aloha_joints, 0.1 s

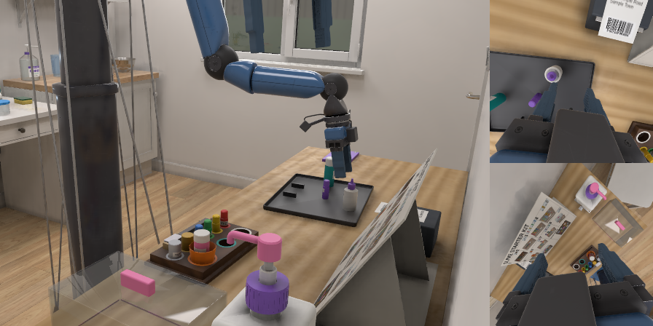R joints -11 60 58 0 -109 33, 731 -84 483, 15 3 -99, -36 -93 -8, 94. L joints 26 11 78 2 -76 -7, 505 418 129, 21 7 -98, 34 -94 1, 50. Torso joints 845. Base. Camera 1193 -606 517, -69 66 -30, 68 73 4
[0.461, 0.191, 1.360, 0.034, -1.334, -0.118, 0.53, -0.199, 1.045, 1.012, 0.002, -1.903, 0.573, 1.00, 0.845, 0.000, 0.000, 0.000]

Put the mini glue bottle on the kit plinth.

[0.523, 0.237, 1.293, 0.043, -1.313, -0.182, 0.53, -0.199, 1.045, 1.012, 0.002, -1.903, 0.573, 1.00, 0.845, 0.000, 0.000, 0.000]
